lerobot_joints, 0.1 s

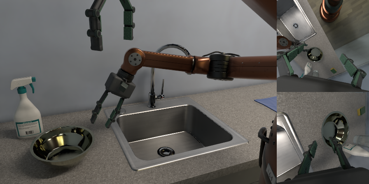R joints 60 48 -44 71 -100 69 -109, 722 -171 1049, 34 37 -87, 61 61 50, 52. L joints 127 34 -86 72 128 -97 65, 570 -27 1377, 0 0 -100, 0 100 0, 138. Torso joints 495. Camera 282 458 1489, 38 -84 -39, -91 -42 1
{"right_j1.pos": 59.6, "right_j2.pos": 48.4, "right_j3.pos": -43.7, "right_j4.pos": 71.3, "right_j5.pos": -99.7, "right_j6.pos": 69.2, "right_j7.pos": -109.2, "right_grip.pos": 37, "left_j1.pos": 126.8, "left_j2.pos": 33.6, "left_j3.pos": -85.7, "left_j4.pos": 71.8, "left_j5.pos": 127.6, "left_j6.pos": -97.3, "left_j7.pos": 65.4, "left_grip.pos": 100, "t1.pos": 494.6}

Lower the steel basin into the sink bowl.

{"right_j1.pos": 59.1, "right_j2.pos": 47.4, "right_j3.pos": -44.1, "right_j4.pos": 70.1, "right_j5.pos": -100.6, "right_j6.pos": 67.4, "right_j7.pos": -109.5, "right_grip.pos": 37, "left_j1.pos": 126.8, "left_j2.pos": 33.6, "left_j3.pos": -85.7, "left_j4.pos": 71.8, "left_j5.pos": 127.6, "left_j6.pos": -97.3, "left_j7.pos": 65.4, "left_grip.pos": 100, "t1.pos": 494.7}
